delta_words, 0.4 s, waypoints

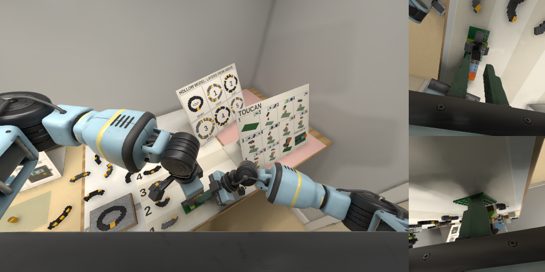R -11 575 191, -73 65 -19, 26 1 -96, 0. L -49 462 180, 0 100 1, -51 -1 86, 22. Base. Head 0 48. Camera 594, 0 74 67, 100 0 0

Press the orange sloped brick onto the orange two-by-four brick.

R right 2 down 6 tipnear 1 cw 1 tipright 1 open 1 L left 4 near 2 tipaway 0 B500500500 E503500
